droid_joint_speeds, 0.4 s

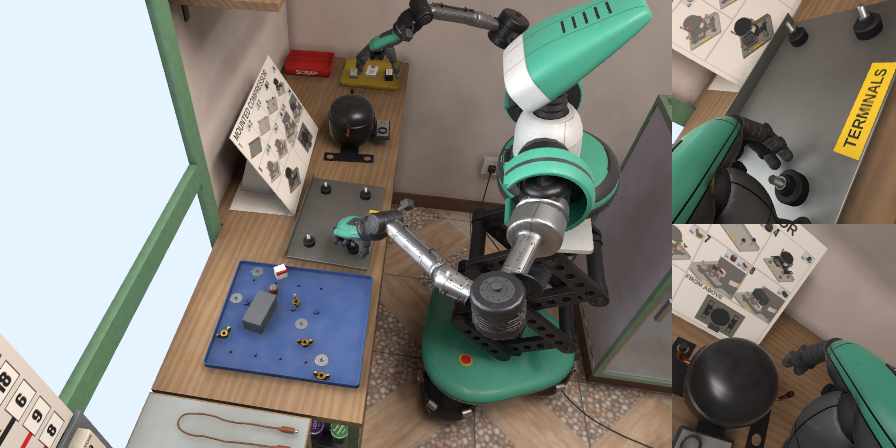R joints 111 74 -79 114 78 -80 40, 523 -296 1042, -1 0 -100, 100 0 -1, 96, tips 15 -12 123, 24 105 124, 6 106 125, -10 40 67, -21 38 63. L joints 87 80 -90 125 66 -42 21, 471 220 828, 3 -1 -100, -84 54 -3, 54, tips 15 -12 124, 23 -81 126, 6 -81 125, -10 -41 66, -21 -39 59. Torso joints 191. Base. Camera 288 1082 1848, 18 -66 -73, -97 -26 0

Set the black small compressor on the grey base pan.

[-0.26, -0.11, -0.03, -0.43, 0.31, 0.40, -0.25, 0.31, 0.001, 0.043, 0.002, 0.000, -0.045, 0.002, 0.000, -0.042, 0.000, 0.000, 0.000, 0.000, 0.000, 0.001, -0.004, 0.17, -0.22, 0.21, 0.04, 0.06, -0.40, 0.41, 0.48, -0.001, -0.002, 0.000, 0.000, 0.003, 0.000, 0.000, 0.002, 0.001, 0.000, 0.000, 0.000, 0.001, 0.000, 0.001, 0.000, 0.000, 0.000, 0.000]
